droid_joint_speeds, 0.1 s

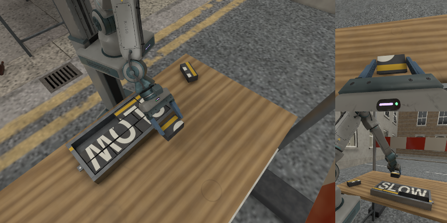R joints 20 30 -22 119 -63 -26 53, 557 -310 130, 68 -20 -70, -29 -96 -1, 85. Torso joints 542. Base. Camera 715 -597 698, -28 48 -83, 88 47 -2

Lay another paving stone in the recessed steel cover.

[0.35, -0.17, -0.16, 0.33, -0.25, -0.36, -0.26, 0.33, 0.000, 0.000, 0.000, 0.00]
